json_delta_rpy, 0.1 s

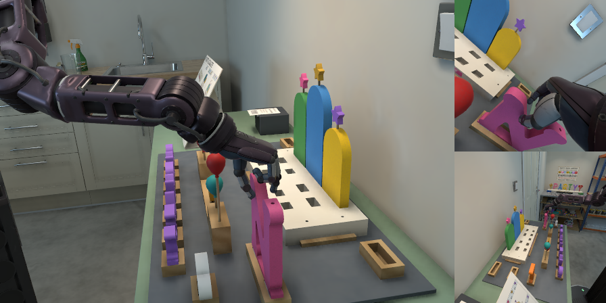R 295 -602 172, 13 -6 -99, 89 -43 14, 13, tips 12 21 105, 13 58 106, 5 36 62, -8 34 56, -18 32 50. Base. Camera -62 -1059 463, 51 79 -36, 83 -56 -6

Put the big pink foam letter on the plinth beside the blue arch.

{"arm": {"position": {"x": 0.3, "y": -0.2, "z": -6.1}, "grip": 0.08, "thumb": {"thumb_x": 0.1, "thumb_y": 2.3, "thumb_z": 0.0}, "index": {"index_x": 0.0, "index_y": -1.4, "index_z": 0.1}}}
